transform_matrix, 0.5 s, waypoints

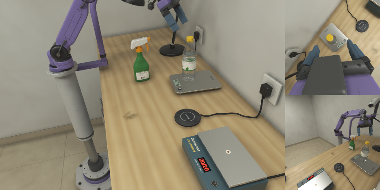R 247 586 1193, 35 40 -84, 76 -66 0, 94. Camera 1129 261 1493, -81 12 -58, 21 97 -10
matrix: 0.554 0.755 0.351 0.247 0.638 -0.656 0.405 0.586 0.536 -0.001 -0.845 1.193; gripper: 0.094

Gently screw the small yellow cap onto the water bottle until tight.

matrix: 0.555 0.755 0.350 0.245 0.639 -0.656 0.403 0.582 0.533 0.000 -0.846 1.196
